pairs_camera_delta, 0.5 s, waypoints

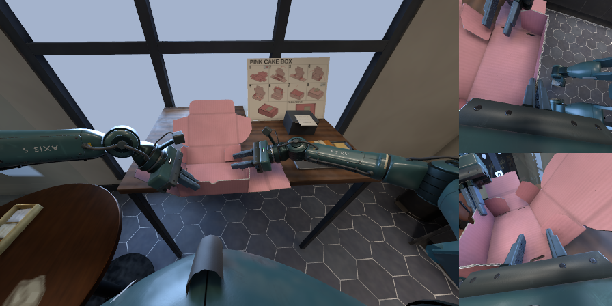R 22 29 554, -92 20 33, 12 -66 74, 42. L -99 91 442, 61 56 56, 7 67 -74, 3. Base. Head -6 42. Camera 1262, 0 -74 -67

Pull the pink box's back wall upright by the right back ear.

R: position x=+56 y=-66 z=-24 rotation rx=+0.1 ry=-4.9 rz=+1.4 grip=+20 | L: position x=+0 y=+1 z=+0 rotation rx=-0.3 ry=+0.4 rz=+0.3 grip=-3 | base forward=+0 left=+0 turn_left=+0.0
